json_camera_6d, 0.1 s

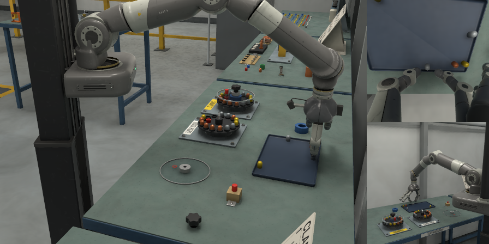R 431 77 1326, 2 89 45, 35 -43 83, 32, tips 0 -29 176, 30 124 157, 0 26 178, -30 125 157. Base. Camera 666, 0 -91 -41
{"arm": {"position": [0.431, 0.077, 1.326], "rotation": [-0.937, -0.141, 0.319, 0.349, -0.430, 0.833], "gripper": 0.032, "thumb": [0.000, -0.029, 0.176], "index": [0.030, 0.124, 0.157], "middle": [0.000, 0.026, 0.178], "ring": [-0.030, 0.125, 0.157]}, "base": [0.000, 0.000, 0.000]}

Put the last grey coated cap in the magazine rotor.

{"arm": {"position": [0.431, 0.082, 1.328], "rotation": [-0.937, -0.141, 0.319, 0.348, -0.430, 0.833], "gripper": 0.021, "thumb": [0.000, -0.020, 0.176], "index": [0.030, 0.125, 0.157], "middle": [0.000, 0.019, 0.179], "ring": [-0.030, 0.124, 0.157]}, "base": [0.000, 0.000, 0.000]}
